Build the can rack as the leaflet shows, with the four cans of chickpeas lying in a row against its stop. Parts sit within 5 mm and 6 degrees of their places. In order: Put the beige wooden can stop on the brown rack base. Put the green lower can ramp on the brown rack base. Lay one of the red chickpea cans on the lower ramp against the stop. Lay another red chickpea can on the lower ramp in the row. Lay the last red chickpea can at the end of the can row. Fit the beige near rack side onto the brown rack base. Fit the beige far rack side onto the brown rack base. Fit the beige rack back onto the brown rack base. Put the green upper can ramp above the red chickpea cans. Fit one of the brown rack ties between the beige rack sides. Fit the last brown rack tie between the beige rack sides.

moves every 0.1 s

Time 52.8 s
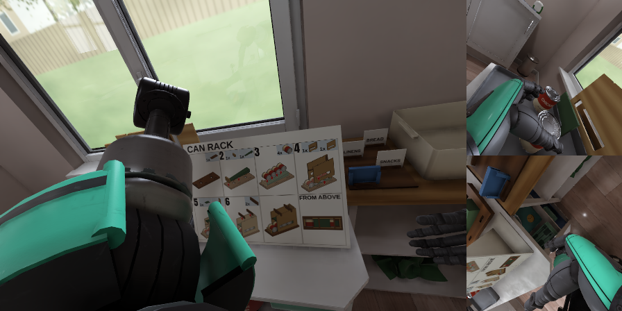C533 R564599306405521523527592528096t515488623i521606624m504606625r487607622l472604602e570576209 L387601357489524596599498511095t515508624i521398625m504398626r488398622l473401605e457526343 E563527

L500507502
L500503501
hold
hold
L500500501i500501500l499500500
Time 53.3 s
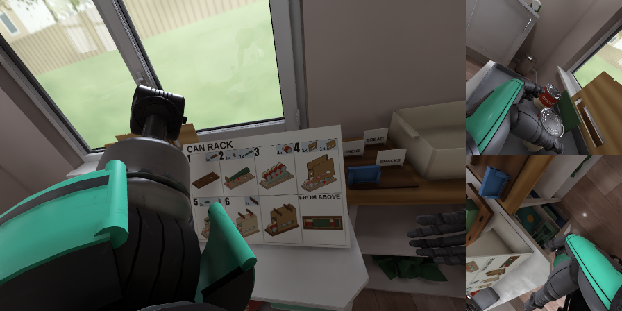C533 R564599306405521523527592528096t515488623i521606624m504606625r487607622l472604602e570576209 L387603357491524597600499510095t515508624i521398625m504398626r488398622l473401605e454528343 E563527

L500504505t500495500i500506500m500504500r500505500l500505502
L500508509l500505502
L499512511t500496500i500505500m500504500r500505500l500505502
L498514512t500496500i500505500m500504500r500505500l499506501
L498515512t500495500i500506500m500504500r500505500l499504500
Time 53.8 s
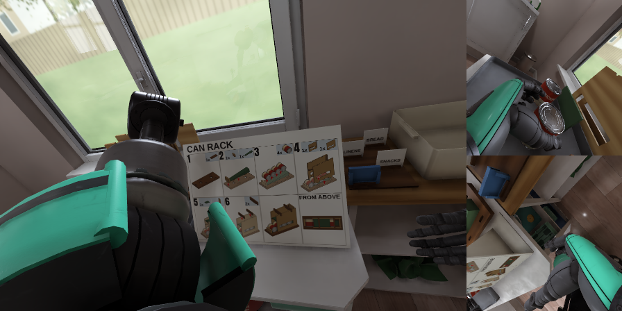C533 R564599306405521523527592528096t515488623i521606624m504606625r487607622l472604602e570576209 L387608362491524597600499510080t515501625i521408625m504404626r488406622l473414610e452529342 E563527

L499513511i500505500m500504500r500505500l499502500
L499513510t500496500i500505500m500505500r500505500l499498499
L499512510t500496500i500506500m500505500r500505500l499497498
L499511508t500496500i500505500m500505500r500505500l499497498
L500508506t500496500i500501500m500505500r500505500l499492498
